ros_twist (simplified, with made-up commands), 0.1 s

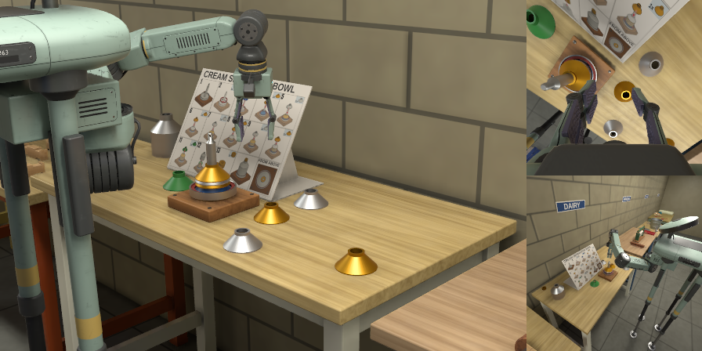R 654 74 191, 9 10 -99, 71 -71 -1, 58. Base. Camera -405 -1318 645, 58 75 -31, 79 -62 -3

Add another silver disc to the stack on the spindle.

twist: {linear: {x: 0.159, y: -0.087, z: -0.142}, angular: {x: -0.11, y: 0.14, z: 0.00}}
gripper: {position: 0.058}
cmd_vel: {linear: {x: 0.000, y: 0.000}, angular: {z: 0.00}}
